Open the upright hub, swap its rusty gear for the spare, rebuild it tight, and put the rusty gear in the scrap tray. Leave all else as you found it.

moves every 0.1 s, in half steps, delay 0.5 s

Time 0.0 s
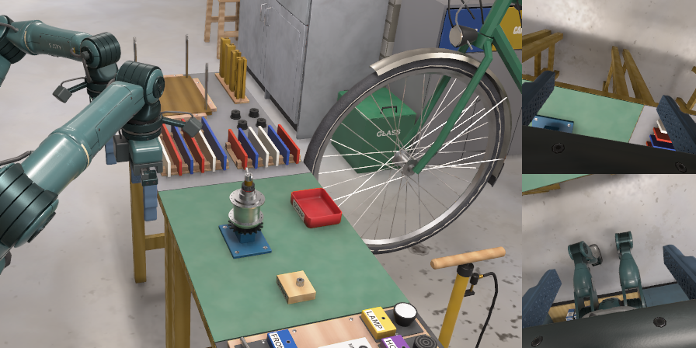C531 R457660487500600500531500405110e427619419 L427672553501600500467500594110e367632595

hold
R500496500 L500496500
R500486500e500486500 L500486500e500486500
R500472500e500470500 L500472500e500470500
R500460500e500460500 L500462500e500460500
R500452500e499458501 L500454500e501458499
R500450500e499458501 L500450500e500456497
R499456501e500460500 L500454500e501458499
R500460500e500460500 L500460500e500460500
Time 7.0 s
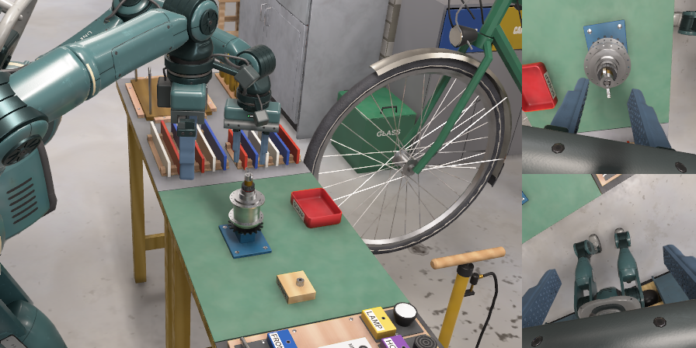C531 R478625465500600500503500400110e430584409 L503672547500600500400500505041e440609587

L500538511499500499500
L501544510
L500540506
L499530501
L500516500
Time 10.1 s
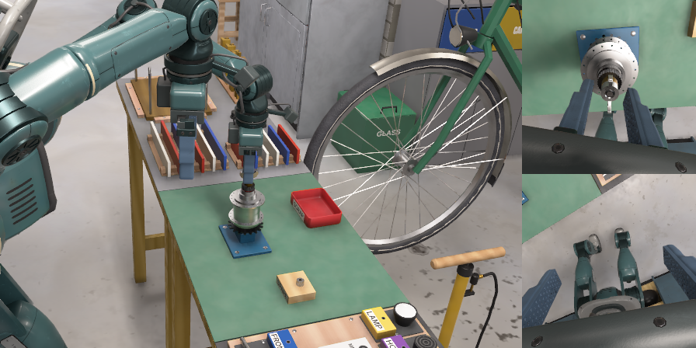C531 R477625465500600500503500400110e430584409 L503683549501600499503499400038e441615590

L521490513500514500500
L537492512500528500500
L536496518500536500500
L525498526501536499500
L508500528501534499500
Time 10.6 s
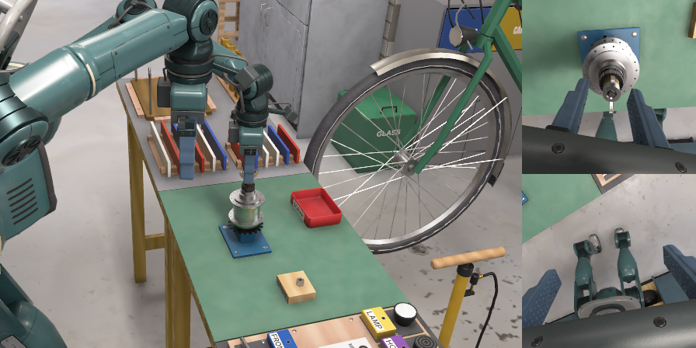C531 R478625465500600500503500400110e430584409 L503682550501600500503500400042e441615590

L494500531501534499500
L481500526500536500500
L471500519500536500500
L466500508500536500500
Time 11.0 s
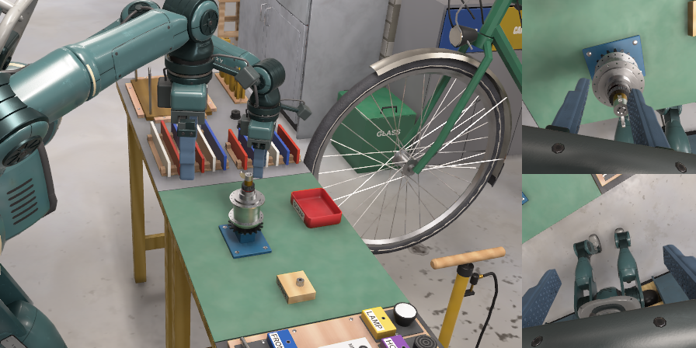C531 R478625465500600500503500400110e430584409 L510681554501600499482499402042e443617589

L469498494500536500500
L479498478501534501500
L489500469501534501500
L501500458500536500500
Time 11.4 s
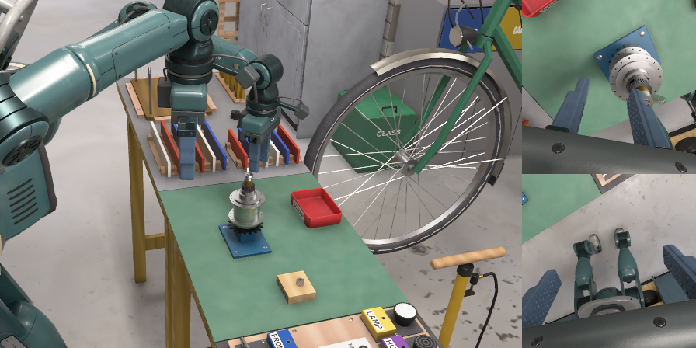C531 R478625465500600500503500400110e430584409 L508681559501600499457500410042e441618592

L515500455500536500500
L529500458500534500500
L538500464500534500500
L539500480500534500500
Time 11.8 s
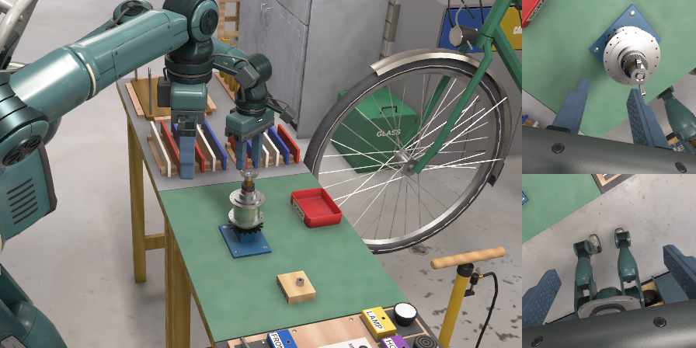C531 R478625465500600500503500400110e430584409 L503680557501600500435501424041e438619596

L535500497500534500500
L529500511499534499500
L522500523500534497500
L511500531501534499500
